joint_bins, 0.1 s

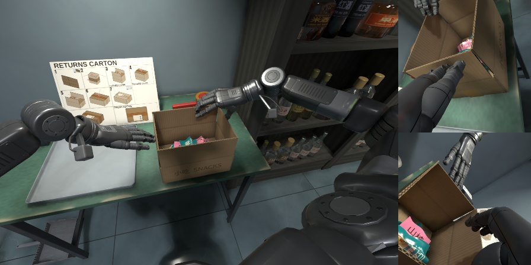R joints 47 84 -47 99 137 -49 -84, 465 -356 953, 39 23 -89, 29 89 35, 96, tips 15 -13 123, 21 106 124, 4 107 125, -13 107 122, -28 104 102. L joints 82 23 -77 92 86 -65 -11, 471 -35 917, -1 5 -100, -21 98 6, 29, tips 55 -104 74, 26 -143 97, 4 -153 102, -18 -145 98, -39 -120 89. Torso joints 261. Base. Head -32 42. Camera 96 -47 1352, 58 -40 -71, -53 -84 4

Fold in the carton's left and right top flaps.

130 124 128 130 121 130 134 255 128 128 128 128 128 128 128 128 128 128 128 128 128 128 128 131 121 126 124 127 124 133 79 128 128 128 128 128 128 128 128 128 128 128 128 128 128 128 128 128 128 128 128 128
